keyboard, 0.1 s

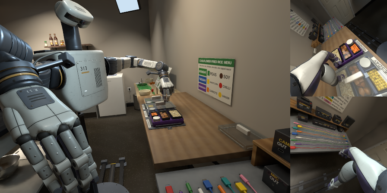R -142 169 214, 1 100 0, 83 0 -55, 96, tips 15 -12 123, 21 106 124, 4 106 125, -13 107 122, -28 104 102. L 111 291 953, -1 100 -1, -16 1 99, 34, tips 15 -22 124, 24 -72 126, 6 -71 125, -10 -41 63, -22 -40 56. Base. Camera 400, -2 27 96, 100 7 0

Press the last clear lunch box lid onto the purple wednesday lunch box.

L> d16 s17 q5 ring 0 0 1
